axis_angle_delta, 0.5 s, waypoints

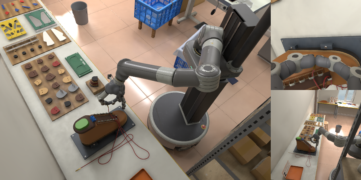R 693 173 123, 43 20 -88, -88 -15 -46, 0, tips 0 -12 158, 30 103 172, 0 7 160, -30 103 172. Base. Camera 701 771 1128, -16 -55 -82, -98 21 5

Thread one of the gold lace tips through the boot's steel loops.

position: -6.8 -1.0 -1.8; rotation: 0.30 0.30 -0.90 40.8; thumb: 0.0 0.2 -0.1; index: 0.0 -0.3 0.1; middle: 0.0 -0.4 -0.1; ring: 0.0 -0.3 0.2
base: 0.0 0.0 0.0
